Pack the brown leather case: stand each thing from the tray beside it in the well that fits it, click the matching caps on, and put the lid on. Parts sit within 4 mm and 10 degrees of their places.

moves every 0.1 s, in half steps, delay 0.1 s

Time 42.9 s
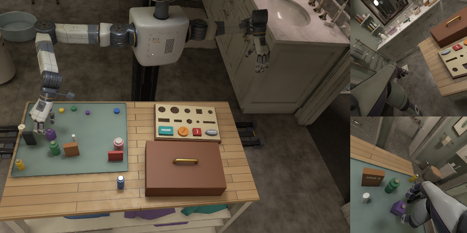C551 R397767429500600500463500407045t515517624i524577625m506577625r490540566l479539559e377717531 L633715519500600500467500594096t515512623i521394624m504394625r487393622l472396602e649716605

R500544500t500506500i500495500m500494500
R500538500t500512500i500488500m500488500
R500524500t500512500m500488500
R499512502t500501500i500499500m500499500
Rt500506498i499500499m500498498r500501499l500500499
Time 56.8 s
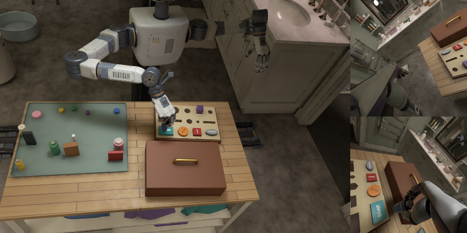C551 R528745438500600500570500428024t515528624i524567625m506566625r489543556l478542551e428705469 L633715519500600500467500594096t515512623i521394624m504394625r487393622l472396602e649716604

R563528592502484501500
R562528594503486499500
R563526592501486498500e559496485
R565528593500484500500
R563528592500484500500
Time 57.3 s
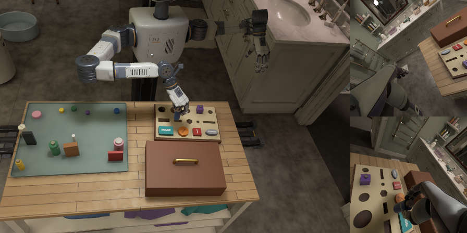C551 R544752462500600500579500438024t515528624i524567625m506566625r489543556l478542551e440706465 L633715519500600500467500594096t515512623i521394624m504394625r487393622l472396602e649716604

R561528589500486500500
R555526581500488500500
R545528567503490499500
R533530550501492498500
R520526528500494500500
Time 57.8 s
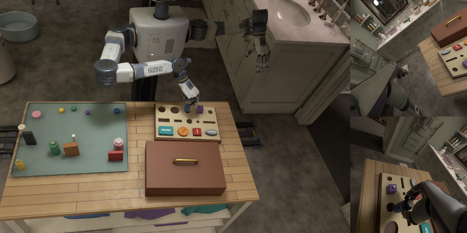C551 R558759482500600500585500447024t515528624i524567625m506566625r489543556l478542551e458707462 L634715519500600500467500594096t515512623i521394624m504394625r487393622l472396602e649716604

R510520516500496500500
R504510504
R501504503
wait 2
R500502500498500499500
R497506501494500499500
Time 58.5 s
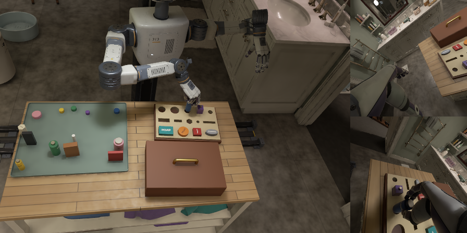C551 R560762485500600500586500449024t515528624i524567625m506566625r489543556l478542551e463709462 L633715519500600500467500594096t515512623i521394624m504394625r487393622l472396602e649716604

R497510501
R499512502
R500518500
R500522500t501514496i499492498m501494498
R500524500
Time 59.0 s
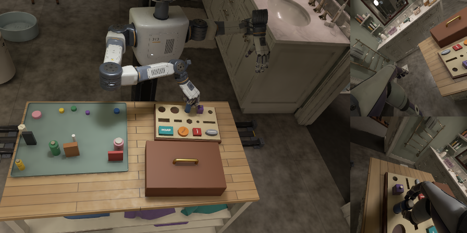C551 R560765485501600497586498449024t515528624i524567625m506566625r489543556l478542551e463710461 L633715519500600500467500594096t515512623i521394624m504394625r487393622l472396602e649716604

R500522500
R500516500
R500512500
hold
hold
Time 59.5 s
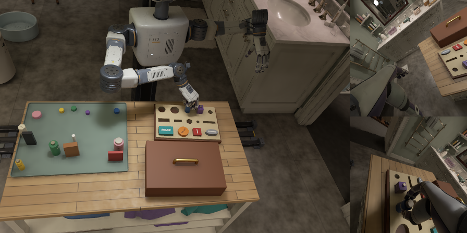C551 R560770485501600497586498449024t515528624i524567625m507566625r489543556l478542551e463713461 L633715519500600500467500594096t515512623i521394624m504394625r487393622l472396602e649716604

hold
Rt501507498i499496499m500497499
R500500500t500501500i500499500m500499500
Rt500498500i500502500m500502500
R500496500t500496500i500504500m500504500
R500484500t500494500i500507500m500507500r500499502l500499501
R500466500i500506500m500506500r501497503l501497503
R498440499500502500500i500502500m500503500r500498506l501498505
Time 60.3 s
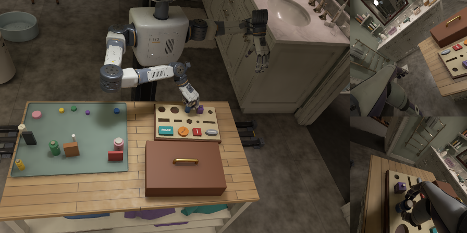C551 R560768485501600497586498449035t515522624i524572625m507572625r490542557l478541551e463713461 L633715519500600500467500594096t515512623i521394624m504394625r487393622l472396602e649716604

R493422496t500495500i500504500m500505500r500499504
R475426487500504500500t500494500i500505500m500505500r500500503
R454448477500508500500r500500502l500501503
R427472463502514501500r500500502
R405488452502518501500r500500502l500500502e395494512
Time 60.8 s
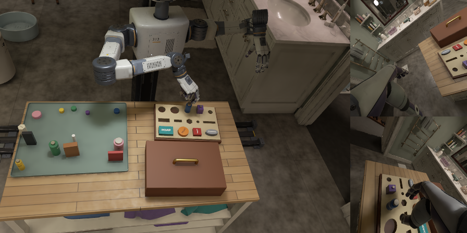C551 R553753482501600497584498445048t515515624i524578625m507578626r490540562l478540557e457704462 L634715519500600500467500594096t515512623i521394624m504394625r487393622l472396602e649716604

R393494446500518500500r500500502l500500501
R390498447500518500500r500500502
R392502448502520501500r500500502l501500501
R394502449502520501500
R395500447501520503500
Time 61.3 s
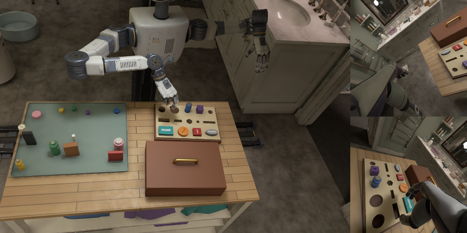C551 R526752469501600498573498432049t515515624i524579625m507579626r490540565l479540559e429706468 L633715519500600500467500594096t515512623i521394624m504394625r487393622l472396602e649716605

R392500448499520502500l500499501
R392500448500520500500e406512567
R394500449500518500500
R393498446500518500500
R393500446502520501500
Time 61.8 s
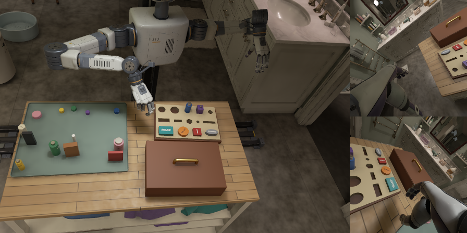C551 R499752456500600498561498421049t515515624i524579625m507579626r490540566l479539560e403710484 L633715519500600500467500594096t515512623i521394624m504394625r487393622l472396602e649716605

R393500446502520501500
R395500447499520502500
R395500447499520502500
R393500446500520500500
R393500446500518500500
